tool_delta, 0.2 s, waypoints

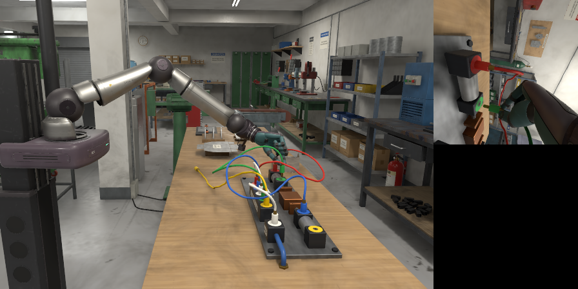R 235 329 1162, 25 53 -81, 96 -6 26, 0, tips 16 37 125, 16 56 127, 6 44 66, -10 42 58, -22 41 53. Base. Camera 450, 0 22 97, 100 -1 0

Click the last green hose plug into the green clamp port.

R505500499501506499500t500510497i501490497m500500500r500500500l500501500 B500500500
